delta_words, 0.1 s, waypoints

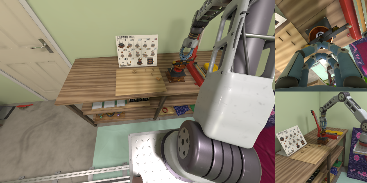R 369 437 655, 1 100 1, 91 -1 -41, 0, tips 18 -5 146, 18 8 146, -18 6 147, -18 -6 147. Base. Head -6 54. Camera 672, 0 81 58, 100 0 0

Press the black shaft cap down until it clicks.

R down 1 near 1 tipnear 1 open 1t500506498i500490497m500491496r500510496 B500500500 E500500
